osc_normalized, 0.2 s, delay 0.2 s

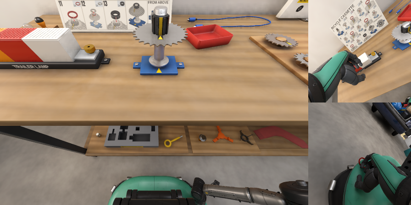R 94 -251 255, -1 -1 -100, -95 -31 2, 11, tips 14 28 106, 18 66 105, 6 43 74, -10 40 66, -22 39 60. L 416 236 1056, 2 0 -100, -100 0 -2, 26, tips 15 -26 124, 21 -68 125, 4 -67 125, -12 -68 122, -28 -70 109. Base. Head 0 33. Camera 253 1 1066, 56 0 -83, 0 -100 0

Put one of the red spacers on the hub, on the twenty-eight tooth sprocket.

[0.000, 0.002, 0.036, 0.000, 0.000, 0.000, 0.66, 0.000, 0.000, 0.000, 0.000, 0.001, 0.007, 0.000, 0.000, 0.000, 0.000, 0.000, 0.000, 0.000, 0.000, 0.000, 0.000, 0.000, 0.000, 0.000, 0.000, 0.000, 0.46, 0.000, 0.000, 0.000, 0.000, 0.000, 0.000, 0.000, 0.000, 0.000, 0.000, 0.000, 0.000, 0.000, 0.000, 0.000, 0.000, 0.000, 0.000, 0.000, 0.000]
